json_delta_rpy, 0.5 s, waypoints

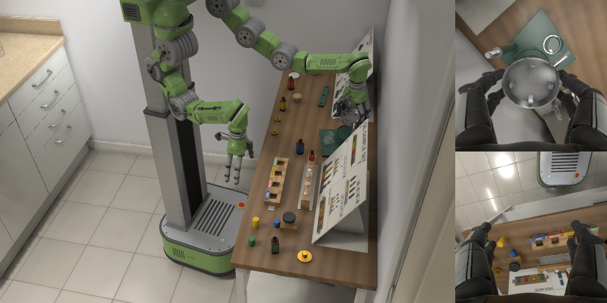R 345 -303 168, 0 0 -100, 0 100 0, 126, tips 18 -74 147, 18 74 147, -18 74 147, -18 -74 147. L 659 158 151, 0 0 -100, -91 41 0, 83, tips 19 50 147, 18 -49 147, -18 -49 147, -18 50 147. Base. Camera 875 -1453 1350, -34 67 -66, 91 40 -6

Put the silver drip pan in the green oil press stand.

{"right": {"position": {"x": 0.2, "y": 0.0, "z": -0.1}}, "left": {"position": {"x": 0.0, "y": 0.0, "z": -57.8}, "rotation": {"roll": -0.1, "pitch": -0.3, "yaw": 0.0}, "grip": 0.54, "thumb": {"thumb_x": -0.3, "thumb_y": -13.7, "thumb_z": -0.4}, "index": {"index_x": 0.0, "index_y": 20.9, "index_z": -1.1}, "middle": {"middle_x": 0.0, "middle_y": 21.9, "middle_z": -1.1}, "ring": {"ring_x": 0.0, "ring_y": -23.1, "ring_z": -1.2}}, "base": {"forward": 0.1, "left": -0.1, "turn_left": 0.0}}
